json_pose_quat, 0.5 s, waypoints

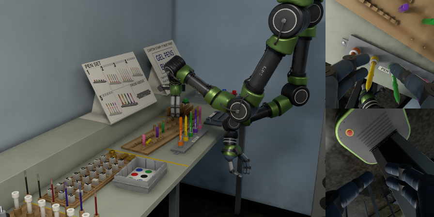R 251 44 735, -50 -6 -86, -44 -84 32, 17, tips 0 -18 145, 12 16 147, -12 16 147. L 567 106 1004, -2 4 -100, 34 -94 -5, 30, tips 0 24 146, 12 -23 147, -12 -24 147. Base. Camera -111 1621 1545, 42 -86 -30, -90 -44 0
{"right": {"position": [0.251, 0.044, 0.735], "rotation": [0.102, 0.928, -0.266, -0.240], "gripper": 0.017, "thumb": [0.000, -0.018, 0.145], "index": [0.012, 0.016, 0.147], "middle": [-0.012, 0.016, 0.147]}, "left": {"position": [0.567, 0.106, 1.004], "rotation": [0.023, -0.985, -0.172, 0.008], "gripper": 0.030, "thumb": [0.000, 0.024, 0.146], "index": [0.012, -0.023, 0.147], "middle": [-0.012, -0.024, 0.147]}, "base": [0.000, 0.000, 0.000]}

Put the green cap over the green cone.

{"right": {"position": [0.250, 0.043, 0.735], "rotation": [0.102, 0.928, -0.266, -0.239], "middle": [-0.012, 0.016, 0.146]}, "left": {"position": [0.648, 0.031, 0.994], "rotation": [-0.011, -0.999, 0.043, -0.002], "gripper": 0.021, "thumb": [0.000, 0.019, 0.145], "index": [0.012, -0.018, 0.146], "middle": [-0.012, -0.019, 0.146]}}
